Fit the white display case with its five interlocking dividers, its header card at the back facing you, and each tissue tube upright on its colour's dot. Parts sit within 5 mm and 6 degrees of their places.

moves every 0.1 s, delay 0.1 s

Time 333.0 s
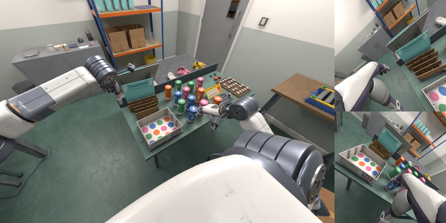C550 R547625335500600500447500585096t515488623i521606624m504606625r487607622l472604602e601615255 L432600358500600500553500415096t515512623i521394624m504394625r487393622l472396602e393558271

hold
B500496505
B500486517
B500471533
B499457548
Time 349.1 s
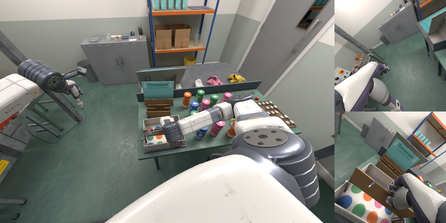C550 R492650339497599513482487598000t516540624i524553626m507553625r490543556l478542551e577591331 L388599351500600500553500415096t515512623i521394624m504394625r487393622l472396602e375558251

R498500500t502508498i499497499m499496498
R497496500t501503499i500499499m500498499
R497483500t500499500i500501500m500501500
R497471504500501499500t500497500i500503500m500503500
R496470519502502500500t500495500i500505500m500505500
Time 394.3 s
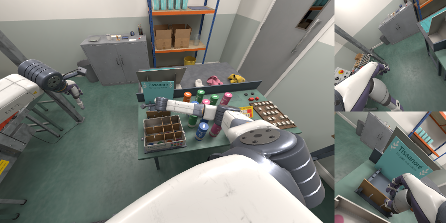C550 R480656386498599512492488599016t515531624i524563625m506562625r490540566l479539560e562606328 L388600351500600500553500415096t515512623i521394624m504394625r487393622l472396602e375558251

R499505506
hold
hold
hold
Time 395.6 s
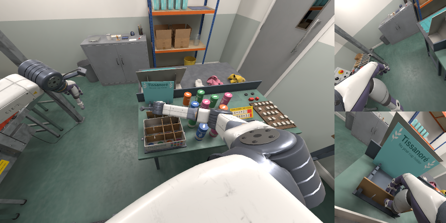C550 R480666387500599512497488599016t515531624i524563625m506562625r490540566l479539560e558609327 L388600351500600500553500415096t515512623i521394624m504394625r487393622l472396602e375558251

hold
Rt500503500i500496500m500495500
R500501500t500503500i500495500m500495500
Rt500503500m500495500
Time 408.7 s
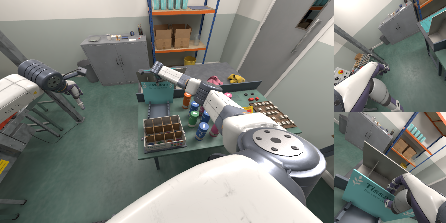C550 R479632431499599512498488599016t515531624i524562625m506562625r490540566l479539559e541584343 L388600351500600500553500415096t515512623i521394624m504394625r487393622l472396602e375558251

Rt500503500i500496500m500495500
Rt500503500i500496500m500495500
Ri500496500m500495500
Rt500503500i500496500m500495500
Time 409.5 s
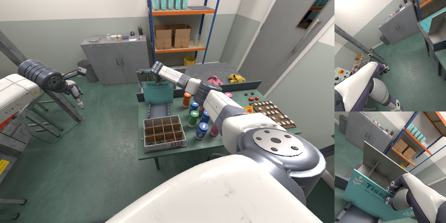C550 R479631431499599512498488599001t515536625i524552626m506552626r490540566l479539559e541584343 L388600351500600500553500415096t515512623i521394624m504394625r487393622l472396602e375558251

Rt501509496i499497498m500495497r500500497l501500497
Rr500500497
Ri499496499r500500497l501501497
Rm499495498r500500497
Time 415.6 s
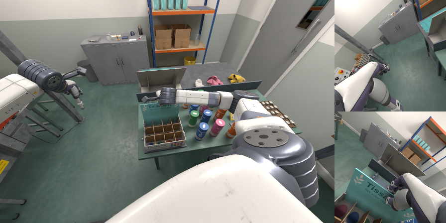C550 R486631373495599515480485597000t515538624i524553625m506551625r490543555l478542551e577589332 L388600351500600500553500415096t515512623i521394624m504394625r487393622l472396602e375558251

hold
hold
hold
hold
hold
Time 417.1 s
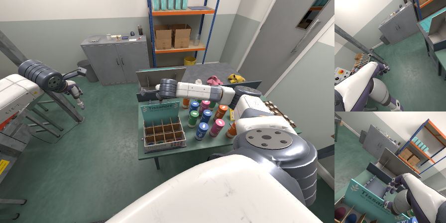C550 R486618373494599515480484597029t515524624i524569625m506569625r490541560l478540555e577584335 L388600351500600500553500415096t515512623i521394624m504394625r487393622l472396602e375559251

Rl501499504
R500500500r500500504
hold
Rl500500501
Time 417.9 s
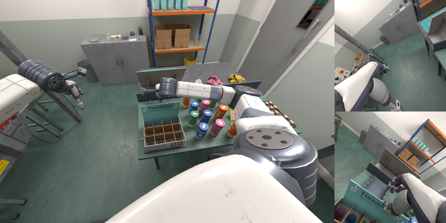C550 R486618373494599515480485597030t515524624i524570625m506570625r490540566l479539560e577584335 L388600351500600500553500415096t515512623i521394624m504394625r487393622l472396602e375559251

B495486466
B492480450
B490475439
B491473434
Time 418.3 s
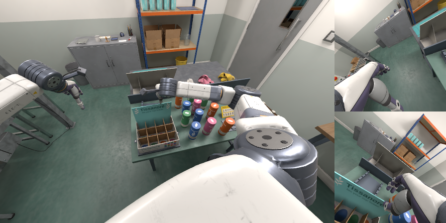C550 R486618373495599515480485597030t515524624i524570625m506570625r490540566l479539560e582584333 L389600351500600500553500415096t515512623i521394624m504394625r487393622l472396602e378559255

B493473435
B495476444
B497482458
B499489474
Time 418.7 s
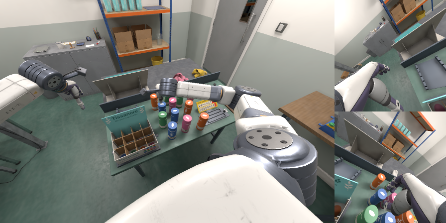C550 R485618372494599514480485597030t515524624i524570625m506570625r490540566l479539560e578584334 L388600351500600500553500415096t515512623i521394624m504394625r487393622l472396602e375558253

hold
hold
hold
hold
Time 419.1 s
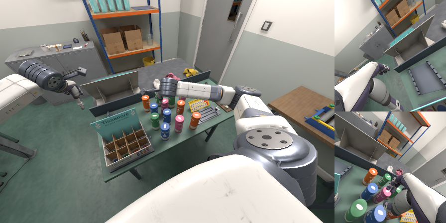C550 R486618373494599514480485597030t515524624i524570625m506570625r490540566l479539560e577584335 L388600351500600500553500415096t515512623i521394624m504394625r487393622l472396602e375558251

hold
hold
hold
hold
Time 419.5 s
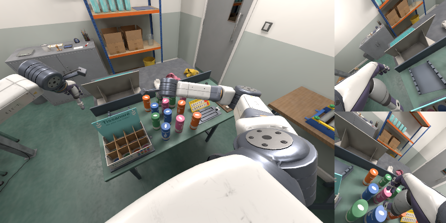C550 R486618372494599514480485597030t515524624i524570625m506570625r490540566l479539560e576584335 L388600351500600500553500415096t515512623i521394624m504394625r487393622l472396602e374559251

hold
hold
Rt500494501i499508502m499493495
Rt500481502i497521502m499479480
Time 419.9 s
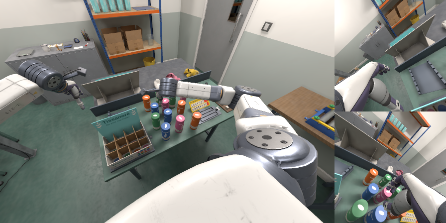C550 R486618373495599515480485597031t515524624i524570626m506569625r490540566l479539560e577584335 L388600351500600500553500415096t515512623i521394624m504394625r487393622l472396602e375559251

Rt500471500i495528500m499477465
Rt501471497i495526496m500484460
Rt500481497i495516496m501495472
Rt500491498i496506498m501499486
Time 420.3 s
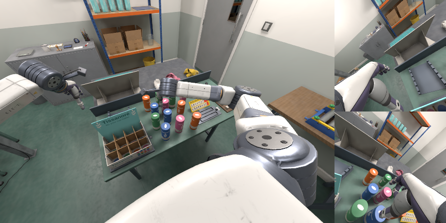C550 R486618373494599515480485597064t515493624i519601626m505544584r490540566l479539560e577584335 L388600351500600500553500415096t515512623i521394624m504394625r487393622l472396602e375559251

Rm500500494
hold
R499501502501499499500t500512501i499491501 L496500498
R495504506502495498500 L484500492
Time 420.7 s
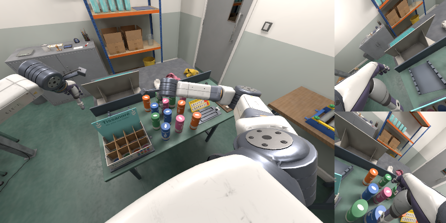C550 R486618373494599515480485597071t515488623i516605624m506544574r490540566l479539560e577584335 L388600351500600500553500415096t515512623i521394624m504394625r487393622l472396602e375559251

R490507511504491496500t500507501i500492501 L470500484
R485510515506487494500t500505500i500494500 L458500477
R482512518507485493500t500505501i500495501 L451500473
R482513519507484493500t500502500i500498500 L448500472
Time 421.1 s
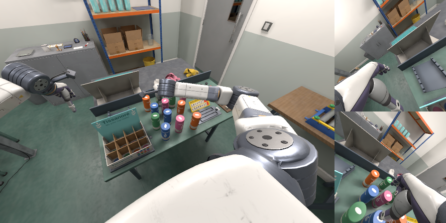C550 R482621378499598520466481592053t515500625i515593625m506544574r490540566l479539560e573585336 L376600345500600500553500415096t515512623i521394624m504394625r487393622l472396602e369559241

R483512519508484493500t500502500i500497500 L448500473
R483513520508484493500t500500499i500500499 L448500473
R483513520508484493500t500503500i500497500 L448500473
R483513519507484493500t500499500i500501500 L448500472
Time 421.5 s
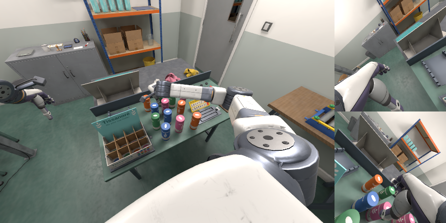C550 R475626386503595530444477580049t515503624i515590625m506544574r490540566l479539560e569586337 L355600334500600500553500415096t515512623i521394624m504394625r487393622l472396602e364559229

R483513519507484493500t500499500i500501500 L448500472
R483513519508483493500e487498505 L449500472
R483514520508483493500e487497505 L452500475
R483513520508484493500e485496506 L462500480
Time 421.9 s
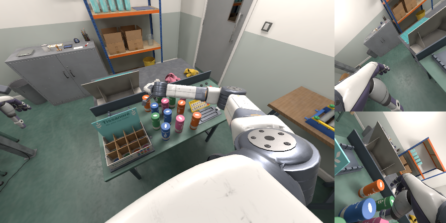C550 R468632394505591541425476562050t515502624i515591625m506544574r490540566l479539560e564586339 L334600323500600500553500415096t515512623i521394624m504394625r487393622l472396602e362559220

R484514520507484493500e484498505 L473500486
R484513520507484493500 L486500493
R484514519507484493500 L494500497
R483513519507484493500
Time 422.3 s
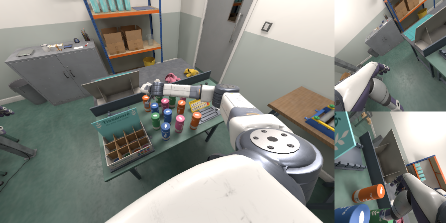C550 R461637403504586550411480542050t515502624i515591625m506544574r490540566l479539560e557585341 L325600318500600500553500415096t515512623i521394624m504394625r487393622l472396602e362559219

R485513518507485493500
R488509515506488495500
R492507510504492497500
R496503505502496498500
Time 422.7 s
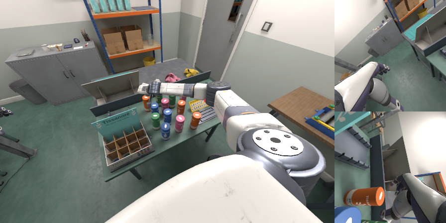C550 R456641410501581558404485523050t515502624i515591625m506544574r490540566l479539560e550583343 L324600318500600500553500415096t515512623i521394624m504394625r487393622l472396602e362559218

R499501502501498499500
hold
hold
R500500500
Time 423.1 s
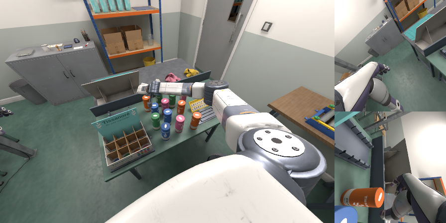C550 R455642411500581559403486520050t515502624i515591625m506544574r490540566l479539560e549583343 L324600318500600500553500415096t515512623i521394624m504394625r487393622l472396602e362559219

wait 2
R500511499
R500522499
R500529499
R500525500
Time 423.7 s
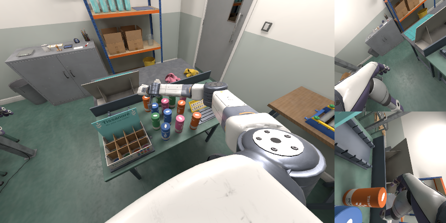C550 R455647410500581559403486520050t515502624i515591625m506544574r490540566l479539560e548587342 L324600318500600500553500415096t515512623i521394624m504394625r487393622l472396602e362559219

R500516499
R500506500
hold
Rt500506500i500493500
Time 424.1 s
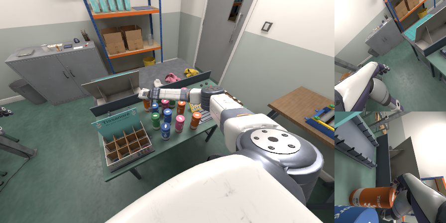C550 R455653410500581559403486520050t515502624i515591625m506544574r490540566l479539560e547589341 L324600318500600500553500415096t515512623i521394624m504394625r487393622l472396602e362559218

Rt500512500i500487500
Rt500512500i500488500
Rt500502500i500498500
R500500500t500505500i500495500m500500498r500500499l500500498
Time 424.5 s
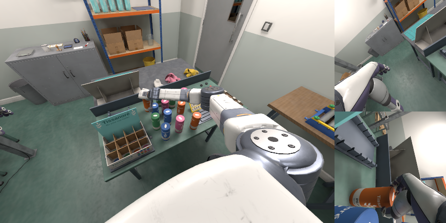C550 R455653410500581559403486520036t515511624i515581625m506544574r490540566l479539560e547589341 L324600318500600500553500415096t515512623i521394624m504394625r487393622l472396602e362559218

Rt500510499i501490499m501500497r500500497l501500497
Rt500511499i501489499m501500497
Rt501512499i501488499m500500497r500500497l501501497
Rt501512499i501488499m500500497r500500497
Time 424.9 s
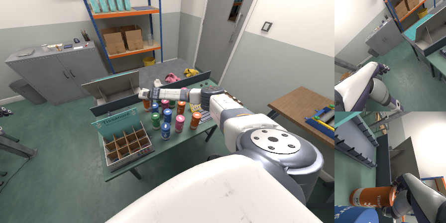C550 R455653410500581559403486520035t515512624i515580625m506544570r490540563l479539556e547589341 L324600318500600500553500415096t515512623i521394624m504394625r487393622l472396602e362559218

Rm500500497l501500498
Rm500500497r500500497l500500498
hold
Rm500500497r500501497l500500498
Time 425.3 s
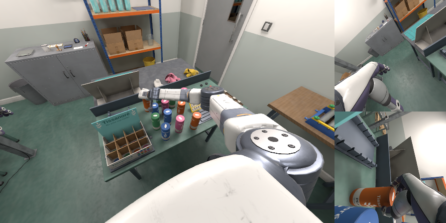C550 R455653410500581559403486520035t515512624i515579625m506544566r490540559l479540553e547589341 L324600318500600500553500415096t515512623i521394624m504394625r487393622l472396602e362559219

hold
R500493499m500500497r500501498l500501498
R501481497
R501464494
R502451492m500501499r499501499l500501499e517474508
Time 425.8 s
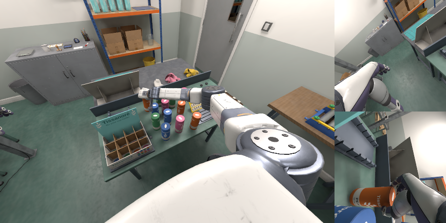C550 R455648409500581559403486520035t516512624i515579625m506544563r490541557l478541551e550586342 L324600318500600500553500415096t515512623i521394624m504394625r487393622l472396602e362559218

R502444490e518469508
R502443490
R502444487
R503446481
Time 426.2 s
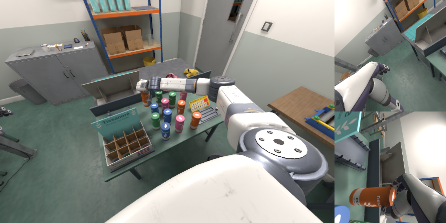C550 R456626406500580560403486520035t516512624i515579625m506545563r490542556l478541551e556575345 L324600318500600500553500415096t515512623i521394624m504394625r487393622l472396602e362559219

R506456470
R508468458
R510481450e521493496
R510492445
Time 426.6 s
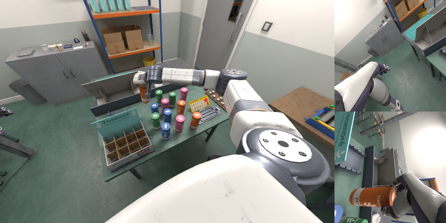C550 R458610392500580560403486520035t516512624i515579625m506545562r490542556l478541551e564570344 L324600318500600500553500415096t515512623i521394624m504394625r487393622l472396602e362559218

R510498443499500500500
R509501442
R502501444
R490501445
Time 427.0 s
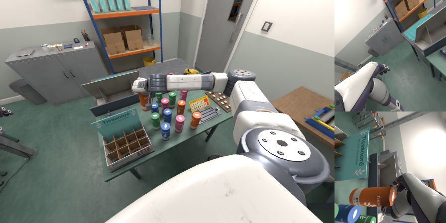C550 R462609370500581559403485520035t516512624i515579625m506545562r490542556l478541551e568572342 L324600318500600500553500415096t515512623i521394624m504394625r487393622l472396602e362559218

R476503450e465511507
R464507458e452512508
R464519472e455516504
R472535488e468522498
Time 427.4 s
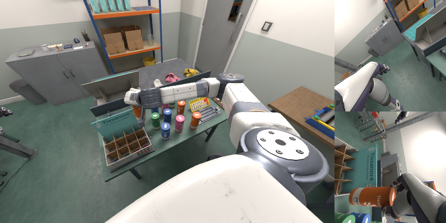C550 R452611351500581559403485520035t516512624i515579625m506545562r490542556l478541551e552577345 L324600318500600500553500415096t515512623i521394624m504394625r487393622l472396602e362559219

R486543501e487522495
R496539507e499517495
R500526507
R500512504
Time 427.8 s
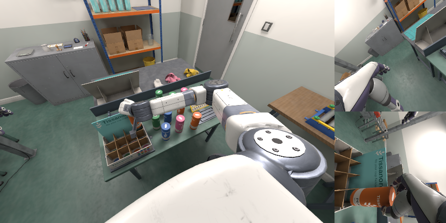C550 R446626351500581559403486520035t516512624i515579625m506545562r490542556l478541551e549584343 L324600318500600500553500415096t515512623i521394624m504394625r487393622l472396602e362559218

R499503501
hold
hold
R501500500
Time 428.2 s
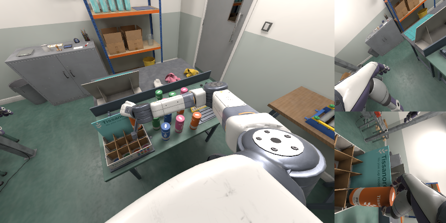C550 R446628352500581559403486520035t516512624i515579625m506545562r490542556l478541551e550584343 L324600318500600500553500415096t515512623i521394624m504394625r487393622l472396602e362559219

hold
hold
hold
R500505501500500499500
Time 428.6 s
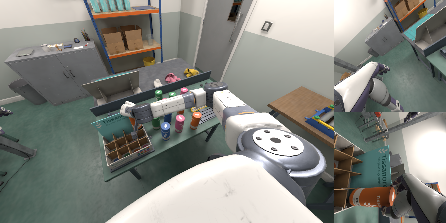C550 R446628352500581559403486520035t516512624i515579625m506545562r490542556l478541551e549584343 L324600318500600500553500415096t515512623i521394624m504394625r487393622l472396602e362559218

R500511503
R500515502
R499515501
R500510500
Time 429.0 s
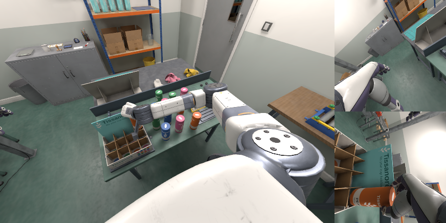C550 R446632352501581559403487520035t516512624i515579625m506545562r490542556l478541551e549587342 L324600318500600500553500415096t515512623i521394624m504394625r487393622l472396602e362559218

R500505500
hold
hold
hold
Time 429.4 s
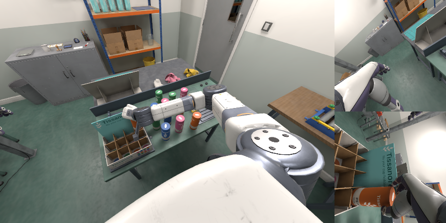C550 R446634353501581559403487520035t516512624i515579625m506545562r490542556l478541551e549587341 L324600318500600500553500415096t515512623i521394624m504394625r487393622l472396602e362559219

R500512499
R500525499
R501535498
R501535499e498513494
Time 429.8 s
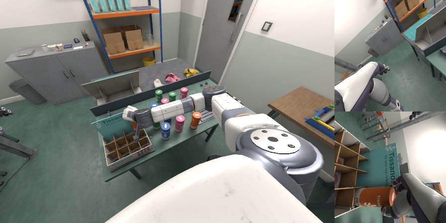C550 R446640352501581559403487520035t516512624i515579625m506545562r490542556l478541551e549592340 L324600318500600500553500415096t515512623i521394624m504394625r487393622l472396602e362559219

R501530499t499512499r500501500e498511495
R500522500
R500512499
R500505500t500509499i501491499
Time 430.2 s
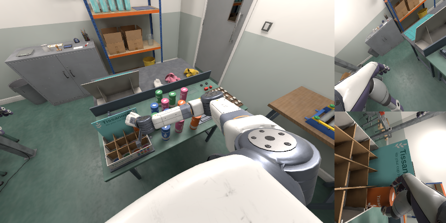C550 R447651352501581559403487520035t515512624i515579625m506545562r490543556l478541551e549595338 L324600318500600500553500415096t515512623i521394624m504394625r487393622l472396602e362559218

R500501500t501503500i500497500
Rt501499500i500501500
R500500500t501497500i500503500
Rt501495500i501505500
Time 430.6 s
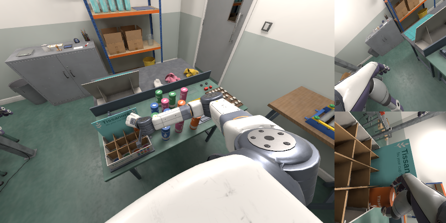C550 R446651352501581559403486520038t515510624i515581625m506545562r490543556l478541551e549595338 L324600318500600500553500415096t515512623i521394624m504394625r487393622l472396602e362559219

Ri500506500m500499505r500498503l500499503
Rt500498500i500504500m500498507r500499503
Rt500501500m500499508r500498506l501498506
R500493500t500501500m500500506r500500504l501499503
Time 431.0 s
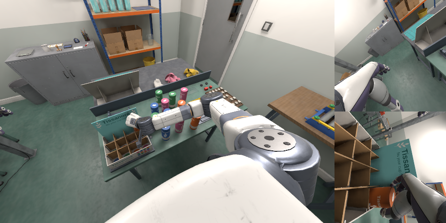C550 R447651352501581559403487520043t515507624i515586625m506543569r490541560l478540554e549595338 L324600318500600500553500415096t515512623i521394624m504394625r487393622l472396602e362559219

R501482499m500500504r500500502
R511475500t500495500i500505500m500500503r500500502l500500502
R529478504
R544485510r500500502e544479501
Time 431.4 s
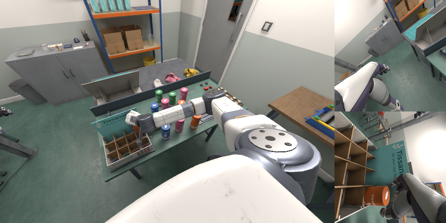C550 R451644352501581559403486520048t515504624i515590626m506543574r490541563l478539558e555591339 L324600318500600500553500415096t515512623i521394624m504394625r487393622l472396602e362559219

R551491515r500500502l501500502
R548494524
R539497534
R527498544r500499501
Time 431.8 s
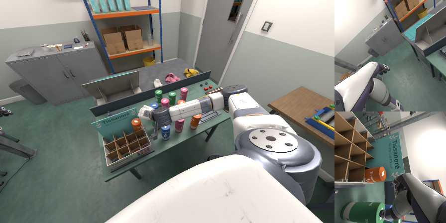C550 R469641361500581559403486520050t515502624i515591625m506543574r490541565l479539559e572583337 L324600318500600500553500415096t515512623i521394624m504394625r487393622l472396602e361559219

R516500551
R509501555
R506501556e495488506
R505500556e492488507
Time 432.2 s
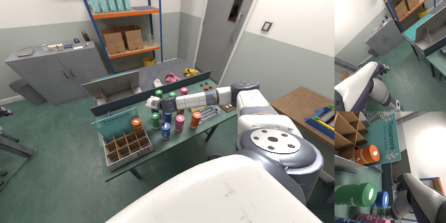C550 R475641382501581559403487520050t515502624i515591625m506543574r490540566l479539559e576578337 L324600318500600500553500415096t515512623i521394624m504394625r487393622l472396602e362559219

R505500555e488490508
R506501555e486491508
R505501554e483490509
R505501554e478486511
